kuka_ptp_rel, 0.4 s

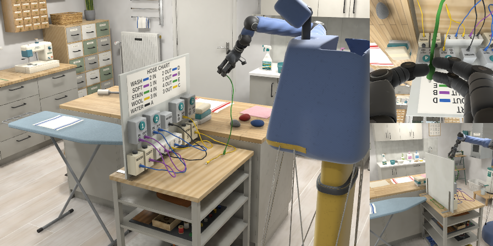R joints 122 77 -106 129 -79 -12 55, 680 -478 524, 54 -4 -84, 8 100 1, 5, tips 0 -15 158, 15 11 160, -15 14 160. Torso joints 888. Base. Camera -516 1993 1134, 49 -81 -32, -86 -51 -2

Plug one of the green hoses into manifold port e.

PTP_REL {A1 7.85, A2 -4.18, A3 -4.82, A4 -1.63, A5 -3.60, A6 2.50, A7 7.60}
GRIP(0.0)
SET_torso({t1 1.5})
SET_base({forward -0.1, left -0.1, turn_left -0.07})
